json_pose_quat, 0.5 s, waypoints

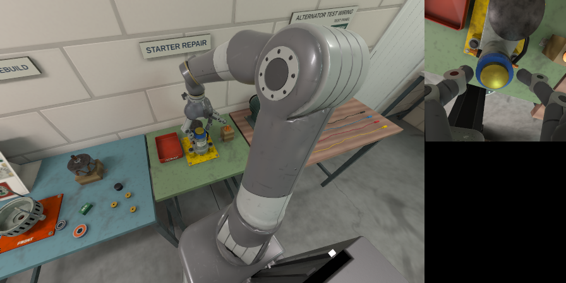R 499 -62 182, 0 0 -100, 19 -98 0, 66, tips 0 -46 175, 30 124 157, 0 44 178, -30 122 159. Camera 9 121 721, 58 -29 -76, -45 -89 0
{"arm": {"position": [0.499, -0.062, 0.182], "rotation": [0.001, 0.995, 0.096, 0.001], "gripper": 0.066, "thumb": [0.000, -0.046, 0.175], "index": [0.030, 0.124, 0.157], "middle": [0.000, 0.044, 0.178], "ring": [-0.030, 0.122, 0.159]}}

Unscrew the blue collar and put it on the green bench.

{"arm": {"position": [0.499, -0.061, 0.181], "rotation": [0.001, 0.921, -0.390, 0.000], "index": [0.030, 0.124, 0.158], "ring": [-0.030, 0.126, 0.156]}}
